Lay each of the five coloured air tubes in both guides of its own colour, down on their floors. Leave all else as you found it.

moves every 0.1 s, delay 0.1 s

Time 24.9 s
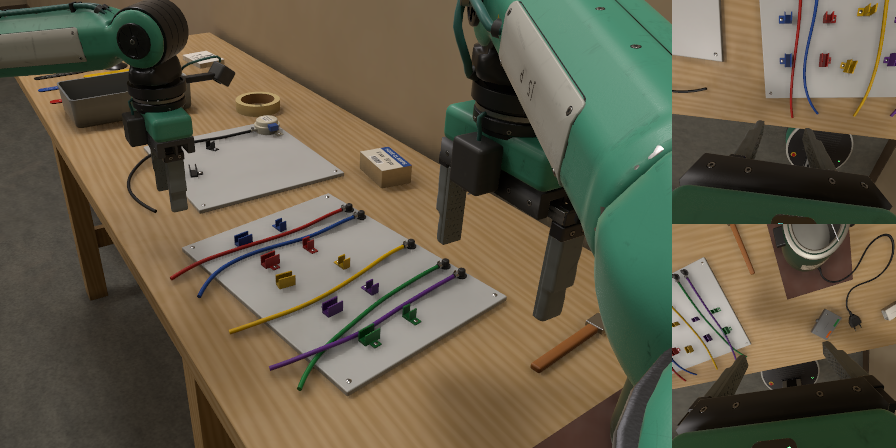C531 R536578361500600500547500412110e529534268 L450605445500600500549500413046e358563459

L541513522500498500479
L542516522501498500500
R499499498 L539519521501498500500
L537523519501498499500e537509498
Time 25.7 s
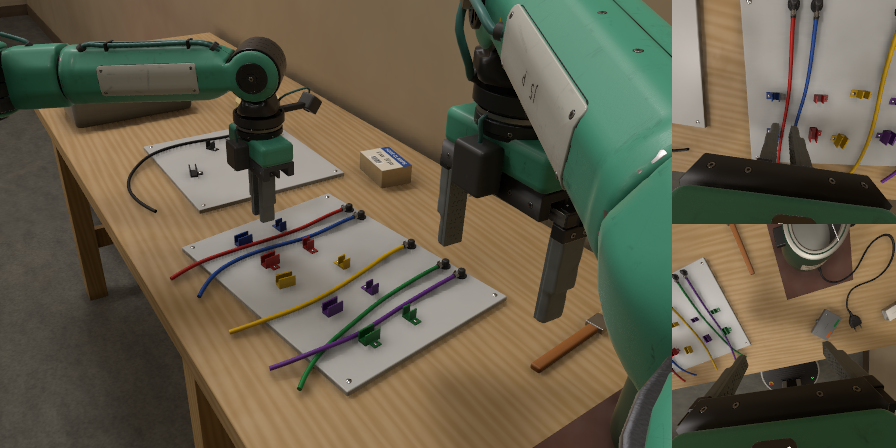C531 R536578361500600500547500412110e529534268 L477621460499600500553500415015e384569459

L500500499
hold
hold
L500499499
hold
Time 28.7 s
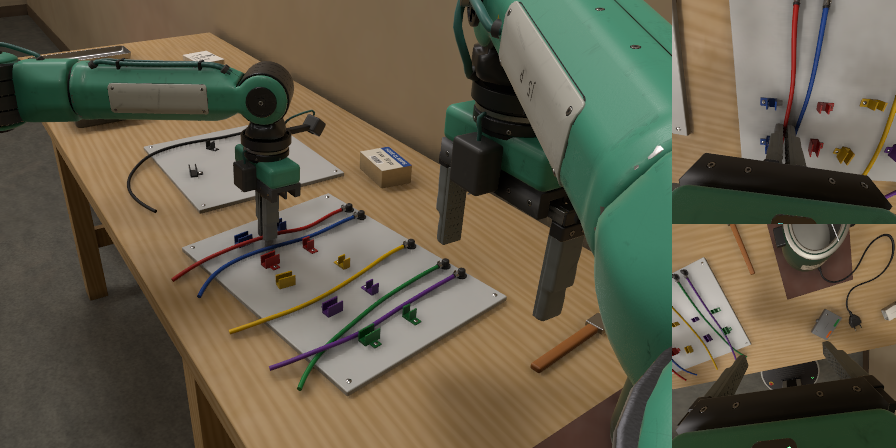C531 R536578361500600500547500412110e529534268 L479627459496600496557499418004e388573458

L525494481498497504500
L522498485
L513500491
L504499496
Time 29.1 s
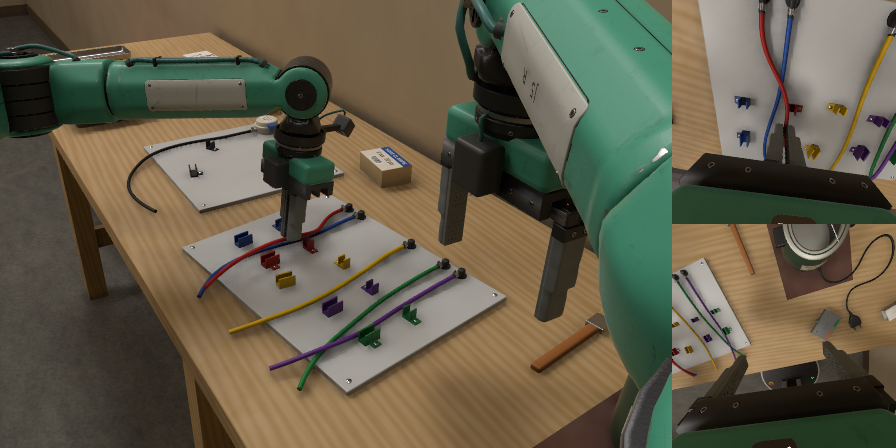C531 R536578361500600500547500412110e529534268 L488624452490599492561500421004e400573456

hold
hold
L500499499
hold
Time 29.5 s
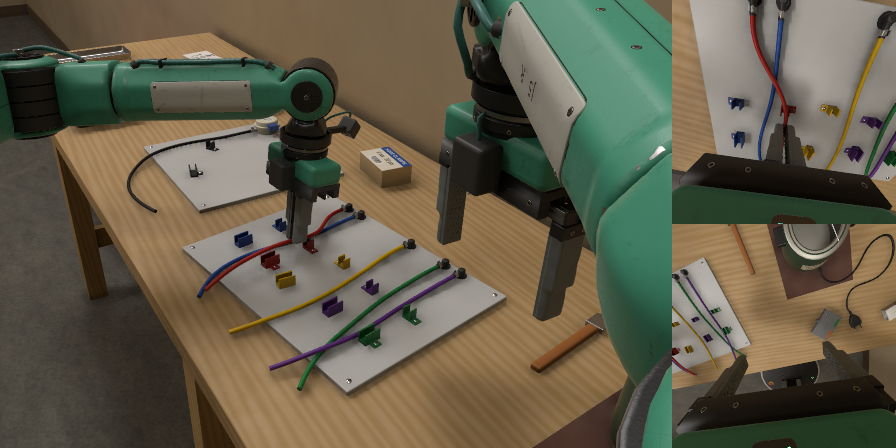C531 R536578361500600500547500412110e529534268 L489625451490599492561500421004e401573455

hold
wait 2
L500502499503499496500
L500506500506499493500
L499509499506500493500e489502502
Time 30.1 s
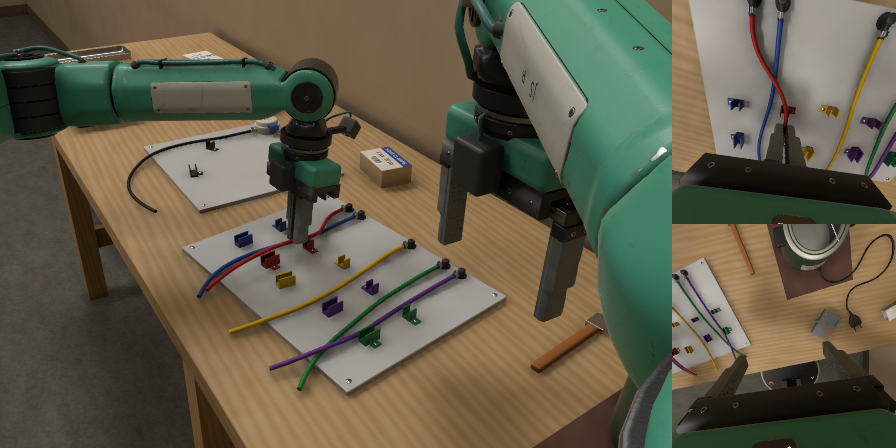C531 R536578361500600500547500412110e529534268 L489625451492599494562500421004e401573456

L499510498504500495500e494502501
L499509498e498503500
L500505499e499502500
L500501499
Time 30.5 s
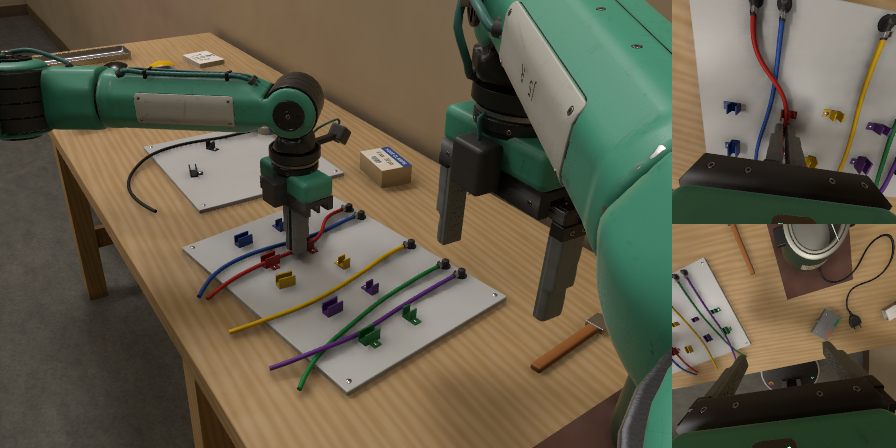C531 R536578361500600500547500412110e529534268 L489629451499600500562500422004e396574456

L500501499500500500510
hold
hold
hold
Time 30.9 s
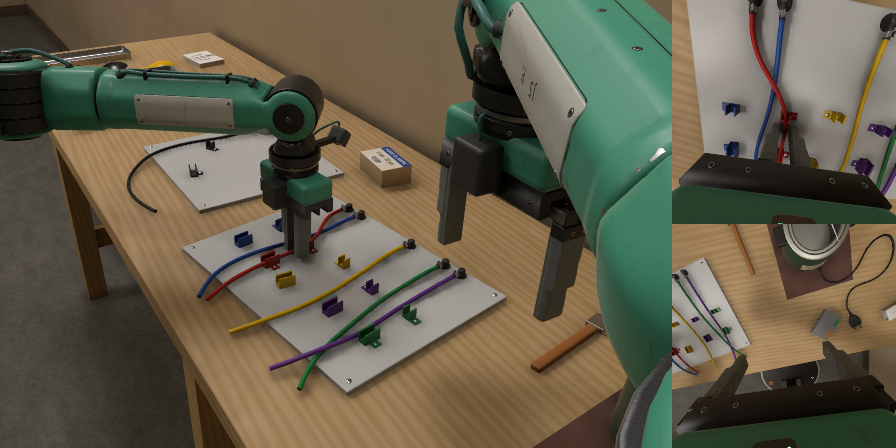C531 R536578361500600500547500412110e529534268 L489630452500600500562500422014e396574456

hold
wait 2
L498491499
L496483501500501500500
L490482504500505499500
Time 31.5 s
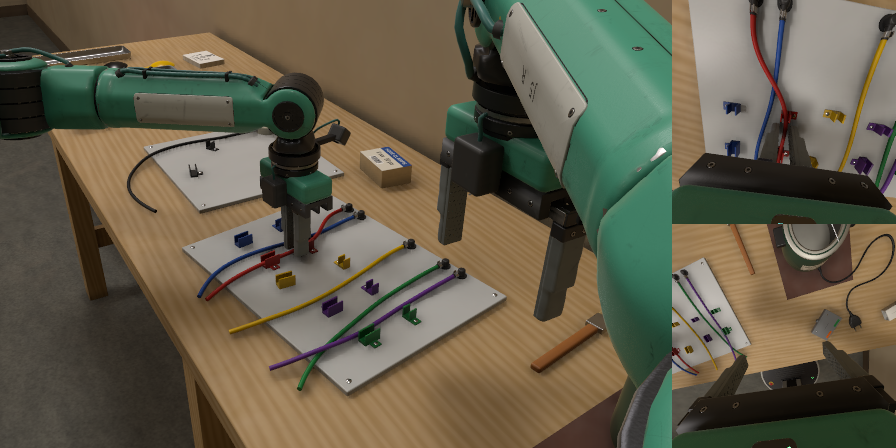C531 R536578361500600500547500412110e529534268 L489628452500600500562500421014e396574457

L485487507500508500500
L482494508500510500500
L485500507500509500500
L490502504500506500500
